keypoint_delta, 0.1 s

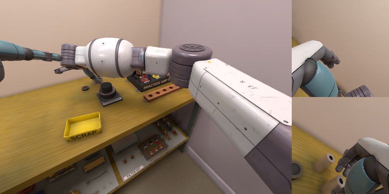R -284 352 643, 23 93 28, -18 -24 95, 38, tips 21 29 153, 33 87 155, 9 87 154. L -331 117 356, 17 34 92, 98 5 -20, 119, tips 21 13 152, 30 -130 154, 6 -130 154. Base. Head -14 38. Camera 416, 0 61 79, 100 0 0

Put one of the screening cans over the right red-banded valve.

R501512500498498508501502492t500504500i500495500m500495500 L500501500500499500500500500 B500500500
